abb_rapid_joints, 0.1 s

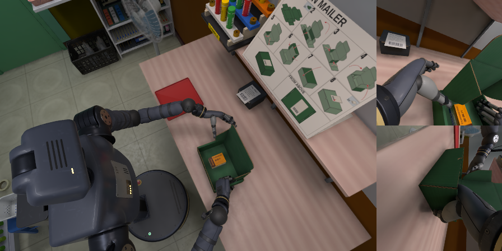R joints 17 37 -41 106 49 -39 -71, 520 -103 872, 69 3 -73, -5 100 0, 4, tips 15 32 124, 21 52 124, 4 52 126, -13 52 122, -28 51 110. L joints 11 25 -10 99 61 -45 37, 579 142 970, 16 -87 -47, -98 -19 1, 96, tips 15 12 123, 21 -105 124, 4 -106 125, -13 -107 122, -28 -103 103. Torso joints 778. Base. Camera 353 -186 1926, 6 40 -91, 95 -31 -7
T_ROB_R: MoveAbsJ [17.0,36.8,-41.1,105.6,49.3,-39.5,-70.7], vmax, fine, tool0;
T_ROB_R: g_MoveTo 4.3;
T_ROB_R: Set_thumb [14.6,32.3,124.2];
T_ROB_R: Set_index [21.3,51.6,124.4];
T_ROB_R: Set_middle [4.3,51.6,125.6];
T_ROB_R: Set_ring [-12.6,51.5,122.2];
T_ROB_R: Set_little [-28.2,51.0,109.9];
T_ROB_L: MoveAbsJ [11.1,25.2,-10.5,99.4,61.3,-44.8,37.1], vmax, fine, tool0;
T_ROB_L: g_MoveTo 96.0;
T_ROB_L: Set_thumb [15.0,11.8,123.1];
T_ROB_L: Set_index [21.3,-105.4,124.4];
T_ROB_L: Set_middle [4.0,-105.8,125.2];
T_ROB_L: Set_ring [-12.5,-107.1,121.6];
T_ROB_L: Set_little [-27.7,-102.6,103.2];
Set_torso [777.7];
Set_base [0.0,0.0,0.0];

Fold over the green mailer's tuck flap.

T_ROB_R: MoveAbsJ [15.6,36.7,-39.7,106.4,48.9,-38.8,-71.9], vmax, fine, tool0;
T_ROB_R: g_MoveTo 6.2;
T_ROB_R: Set_thumb [14.7,30.3,124.2];
T_ROB_R: Set_index [22.3,52.7,124.4];
T_ROB_R: Set_middle [4.3,53.6,125.6];
T_ROB_R: Set_ring [-12.6,53.5,122.2];
T_ROB_R: Set_little [-28.2,53.0,109.9];
T_ROB_L: MoveAbsJ [11.1,25.2,-10.5,99.5,61.2,-44.8,37.2], vmax, fine, tool0;
T_ROB_L: Set_thumb [14.8,11.8,123.3];
T_ROB_L: Set_index [21.3,-105.7,124.5];
T_ROB_L: Set_middle [4.1,-106.0,125.2];
T_ROB_L: Set_ring [-12.5,-106.1,121.7];
T_ROB_L: Set_little [-28.2,-104.4,101.8];
Set_base [-0.1,0.0,0.0];
